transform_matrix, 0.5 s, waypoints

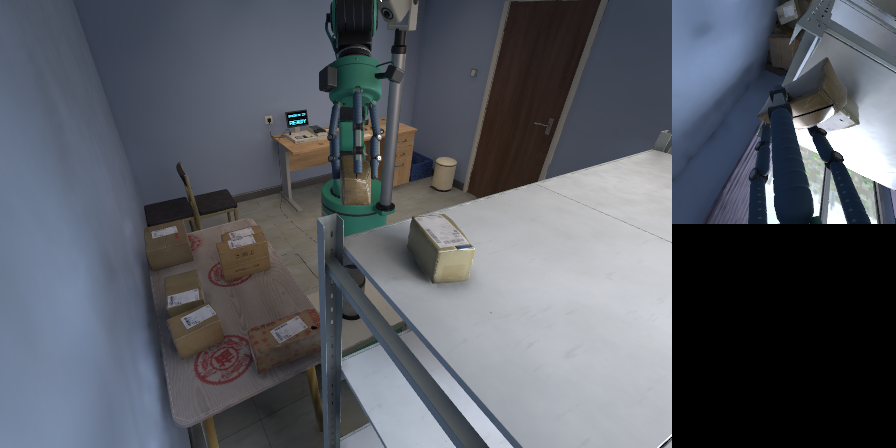R 510 775 932, 26 47 -84, -40 -74 -54, 70. Camera 843 1280 1190, -42 -73 -53, -87 50 0
matrix: 0.879 -0.401 0.257 0.510 -0.476 -0.741 0.473 0.775 0.000 -0.538 -0.843 0.932; gripper: 0.070

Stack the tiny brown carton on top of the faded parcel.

matrix: 0.944 -0.278 0.180 0.404 -0.331 -0.788 0.520 0.880 -0.003 -0.550 -0.835 0.919; gripper: 0.069
